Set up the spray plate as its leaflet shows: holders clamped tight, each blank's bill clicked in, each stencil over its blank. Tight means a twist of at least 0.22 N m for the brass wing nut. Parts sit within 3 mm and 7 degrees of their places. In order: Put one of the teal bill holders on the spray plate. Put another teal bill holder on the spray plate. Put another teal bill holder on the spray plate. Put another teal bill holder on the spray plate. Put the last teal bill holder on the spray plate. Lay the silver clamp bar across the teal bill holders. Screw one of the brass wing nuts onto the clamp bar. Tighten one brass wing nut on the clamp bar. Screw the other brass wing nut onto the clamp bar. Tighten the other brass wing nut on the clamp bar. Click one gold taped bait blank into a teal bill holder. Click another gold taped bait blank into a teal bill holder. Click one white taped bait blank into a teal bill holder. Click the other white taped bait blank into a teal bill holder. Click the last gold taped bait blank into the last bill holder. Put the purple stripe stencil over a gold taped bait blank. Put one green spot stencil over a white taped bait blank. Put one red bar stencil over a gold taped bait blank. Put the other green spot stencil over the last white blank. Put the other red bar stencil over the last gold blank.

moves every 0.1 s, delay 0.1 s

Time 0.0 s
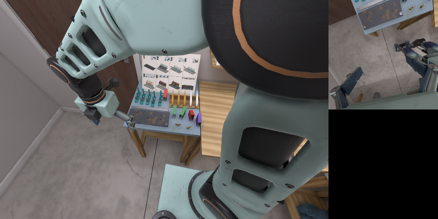C554 R449611310500600500598500480138e517501271

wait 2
Re502500504
hold
Re503501505
hold
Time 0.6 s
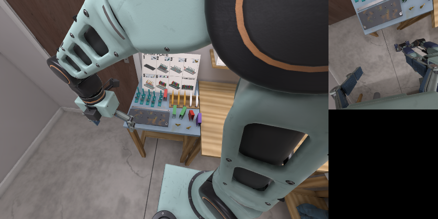C554 R449611310500600501598500480138e518501272

hold
hold
hold
B500503500
B500507500
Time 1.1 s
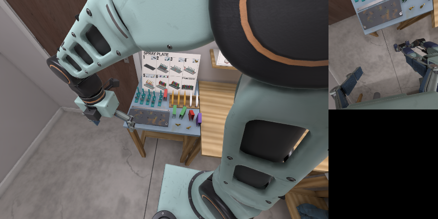C554 R449611310500600500598500480138e518501273

B500512500
B500517500
B500522500
B500525501
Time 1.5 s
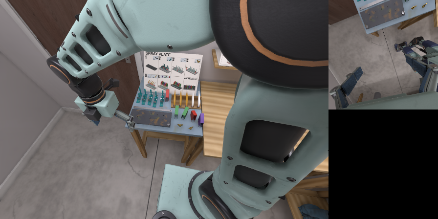C554 R449610310500600501598500480138e517501273

B500529501
B500532500
B500534500
B500535500
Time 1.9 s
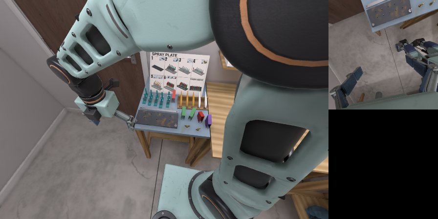C554 R449611310500600501598500480138e516501273

B500536501
B500536501
B500536500
B500535500
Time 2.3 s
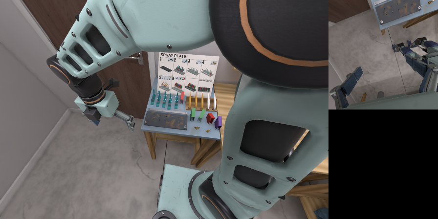C554 R449611310500600500598500480138e516501273

B500533500
B500530501
B500527501
B500523500
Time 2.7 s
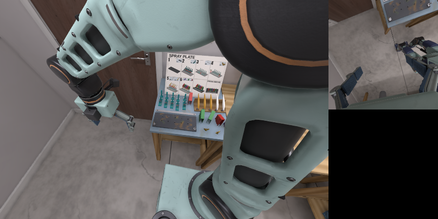C554 R449611310500600500598500480138e517501273

B500519500
B500515500
B500510500
hold
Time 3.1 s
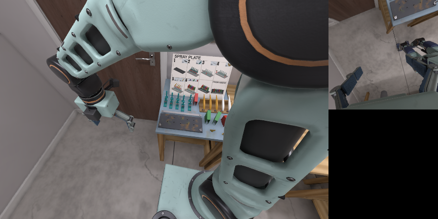C554 R449611310500600500598500480138e518501273

hold
R505503506 B500500500
R508507514500500500460
R513512524500500500460
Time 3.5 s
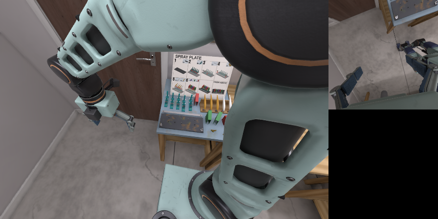C554 R450611312500600501598500480138e518501274

R519516532500500500460
R522518537500499500460
R523519539500499500460
R524520540500500500460
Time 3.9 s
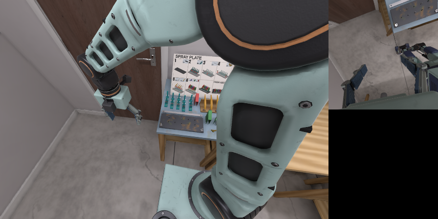C554 R459618326500600500598500481099e518504281

R524520540500500500460
R524520541501499500460
R524520540501499500460
R523520540501499500474
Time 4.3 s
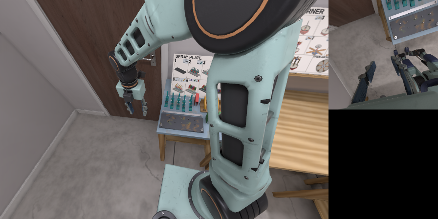C554 R470627344500600500598500482041e519508292

R524520540
R524520540
R524520541
R523520541501499501500
